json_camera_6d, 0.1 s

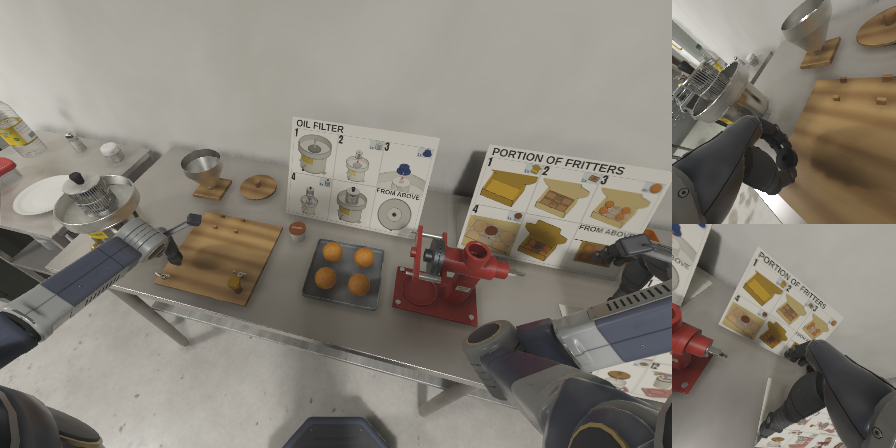R 477 103 506, 0 64 76, 42 -69 58, 96, tips 15 -12 123, 21 106 124, 4 106 125, -13 107 122, -28 104 102. L -433 88 771, 0 64 77, 63 60 -50, 26, tips 15 -27 124, 24 -68 125, 5 -68 125, -10 -41 57, -22 -41 51. Base. Head 0 50. Camera 1525, 0 -64 -77
{"right": {"position": [0.477, 0.103, 0.506], "rotation": [-0.906, -0.325, 0.271, 0.424, -0.692, 0.585], "gripper": 0.096, "thumb": [0.015, -0.012, 0.123], "index": [0.021, 0.106, 0.124], "middle": [0.004, 0.106, 0.125], "ring": [-0.013, 0.107, 0.122], "little": [-0.028, 0.104, 0.102]}, "left": {"position": [-0.433, 0.088, 0.771], "rotation": [0.780, -0.481, 0.401, 0.626, 0.599, -0.500], "gripper": 0.026, "thumb": [0.015, -0.027, 0.124], "index": [0.024, -0.068, 0.125], "middle": [0.005, -0.068, 0.125], "ring": [-0.010, -0.041, 0.057], "little": [-0.022, -0.041, 0.051]}, "base": [0.000, 0.000, 0.000], "head": [0.002, 0.871]}

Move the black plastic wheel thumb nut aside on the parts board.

{"right": {"position": [0.476, 0.103, 0.506], "rotation": [-0.906, -0.326, 0.270, 0.423, -0.691, 0.586], "gripper": 0.096, "thumb": [0.015, -0.012, 0.123], "index": [0.021, 0.106, 0.124], "middle": [0.004, 0.106, 0.125], "ring": [-0.013, 0.107, 0.122], "little": [-0.028, 0.104, 0.102]}, "left": {"position": [-0.408, 0.083, 0.774], "rotation": [0.864, -0.387, 0.322, 0.504, 0.662, -0.554], "gripper": 0.011, "thumb": [0.017, -0.049, 0.117], "index": [0.022, -0.056, 0.122], "middle": [0.005, -0.056, 0.120], "ring": [-0.010, -0.042, 0.056], "little": [-0.022, -0.042, 0.051]}, "base": [0.000, 0.000, 0.000], "head": [0.002, 0.871]}
